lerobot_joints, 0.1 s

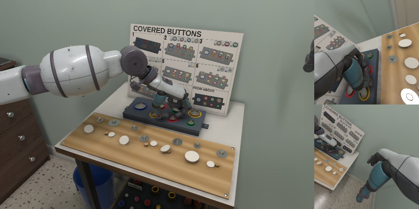R joints 32 119 22 112 -77 62 -146, 663 -413 325, 0 0 -100, 100 0 0, 119, tips 21 -14 152, 30 130 154, 6 130 155. L joints 119 22 -81 77 90 -55 -13, 878 -103 21, 2 -5 -100, -43 90 -5, 10, tips 24 -36 133, 26 -77 135, 9 -55 79. Torso joints 276. Camera 283 -259 486, 78 28 -55, 33 -94 -1
{"right_j1.pos": 32.3, "right_j2.pos": 118.8, "right_j3.pos": 22.3, "right_j4.pos": 111.5, "right_j5.pos": -76.6, "right_j6.pos": 62.2, "right_j7.pos": -146.2, "right_grip.pos": 100, "right_thumb_x.pos": 21.3, "right_thumb_y.pos": -13.5, "right_thumb_z.pos": 151.9, "right_index_x.pos": 30.0, "right_index_y.pos": 129.6, "right_index_z.pos": 153.6, "right_middle_x.pos": 5.7, "right_middle_y.pos": 130.2, "right_middle_z.pos": 154.5, "left_j1.pos": 119.0, "left_j2.pos": 21.8, "left_j3.pos": -80.7, "left_j4.pos": 76.6, "left_j5.pos": 90.1, "left_j6.pos": -55.4, "left_j7.pos": -12.6, "left_grip.pos": 9, "left_thumb_x.pos": 24.3, "left_thumb_y.pos": -35.7, "left_thumb_z.pos": 133.2, "left_index_x.pos": 26.4, "left_index_y.pos": -77.3, "left_index_z.pos": 135.2, "left_middle_x.pos": 8.9, "left_middle_y.pos": -55.2, "left_middle_z.pos": 78.9, "t1.pos": 276.2}

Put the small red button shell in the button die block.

{"right_j1.pos": 32.3, "right_j2.pos": 118.8, "right_j3.pos": 22.3, "right_j4.pos": 111.6, "right_j5.pos": -76.6, "right_j6.pos": 62.2, "right_j7.pos": -146.2, "right_grip.pos": 100, "right_thumb_x.pos": 21.2, "right_thumb_y.pos": -13.5, "right_thumb_z.pos": 151.9, "right_index_x.pos": 30.0, "right_index_y.pos": 129.5, "right_index_z.pos": 153.6, "right_middle_x.pos": 5.7, "right_middle_y.pos": 130.2, "right_middle_z.pos": 154.5, "left_j1.pos": 119.1, "left_j2.pos": 22.4, "left_j3.pos": -80.7, "left_j4.pos": 77.5, "left_j5.pos": 89.1, "left_j6.pos": -54.7, "left_j7.pos": -9.2, "left_grip.pos": 8, "left_thumb_x.pos": 24.3, "left_thumb_y.pos": -35.2, "left_thumb_z.pos": 133.7, "left_index_x.pos": 26.4, "left_index_y.pos": -77.3, "left_index_z.pos": 135.2, "left_middle_x.pos": 9.0, "left_middle_y.pos": -55.3, "left_middle_z.pos": 78.8, "t1.pos": 276.2}
